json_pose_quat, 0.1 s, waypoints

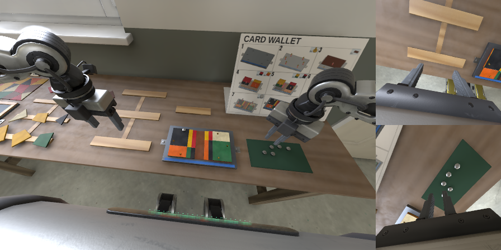R 352 -261 64, 0 0 -100, -67 -74 0, 21. L 315 275 123, 0 1 -100, -3 -100 -1, 72. Base. Head 5 54. Camera 113 7 434, 59 6 -81, 10 -100 0
{"right": {"position": [0.352, -0.261, 0.064], "rotation": [0.001, -0.933, 0.360, -0.001], "gripper": 0.021}, "left": {"position": [0.315, 0.275, 0.123], "rotation": [0.006, -1.000, 0.013, 0.000], "gripper": 0.072}, "base": [0.000, 0.000, 0.000], "head": [0.095, 0.943]}

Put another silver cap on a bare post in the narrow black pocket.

{"right": {"position": [0.350, -0.281, 0.052], "rotation": [0.001, -0.931, 0.364, -0.001]}, "left": {"position": [0.316, 0.275, 0.123], "rotation": [0.001, -1.000, 0.009, -0.002]}, "base": [0.001, 0.000, 0.000], "head": [0.078, 0.932]}
